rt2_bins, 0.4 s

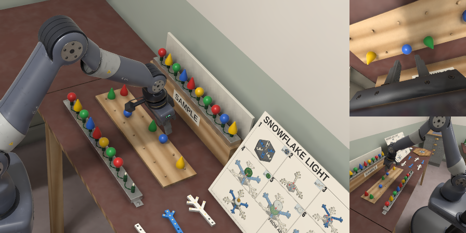R 607 140 883, 30 7 -95, -24 97 0, 36. Camera 72 -1093 2113, 31 68 -66, 94 -32 11

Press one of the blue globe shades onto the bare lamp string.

0 128 129 109 128 126 130 171
